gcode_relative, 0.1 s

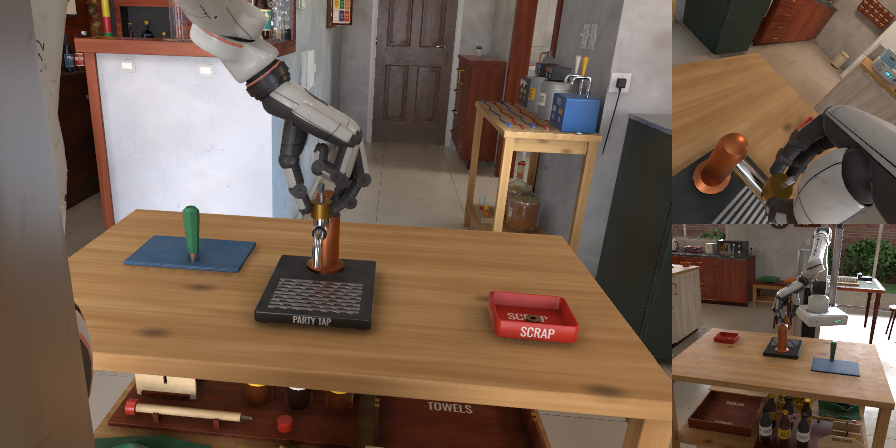R 538 -359 174, 1 0 -100, -14 -99 0, 25, tips 20 43 176, 34 90 178, 9 89 177, -14 60 79, -31 60 72. Camera -264 -118 443, 89 -30 -34, -31 -95 3

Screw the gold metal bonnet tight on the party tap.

G91 G1 X0.3 Y0.3 Z-0.1 A0.2 B0.1 C-9.2 S9.9
M100 (thumb) -1.3 -5.2 3.0
M100 (index) 0.7 3.1 0.8
M100 (middle) -0.4 2.6 1.8
